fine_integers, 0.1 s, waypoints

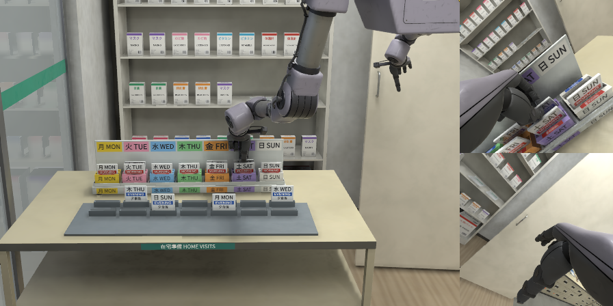R 768 -443 308, 25 -39 -89, 82 -40 41, 96, tips 15 -12 123, 26 105 124, 5 106 125, -16 106 122, -40 102 103. L 536 274 104, 11 -4 -99, -94 32 -11, 2, tips 15 -37 124, 21 -55 125, 5 -54 125, -12 -43 55, -28 -40 51. Base. Camera -1211 823 700, 92 -26 -30, -27 -96 0
76789,-44262,30767,22922,13490,283,9600,1504,-1206,12306,2592,10543,12444,500,10634,12532,-1610,10619,12174,-3972,10202,10318,53618,27375,10379,-17863,25014,-1458,242,1527,-3691,12424,2114,-5502,12485,500,-5363,12537,-1176,-4264,5542,-2772,-3999,5051,0,0,0

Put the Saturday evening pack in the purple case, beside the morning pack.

76781,-44230,30751,22923,13489,284,9600,1499,-1201,12307,2592,10539,12445,500,10631,12533,-1610,10615,12175,-3972,10200,10320,53652,27354,10409,-17898,24988,-1457,530,1532,-3515,12425,2119,-5716,12507,500,-5564,12556,-1161,-4227,5575,-2740,-3965,5073,-19,28,3
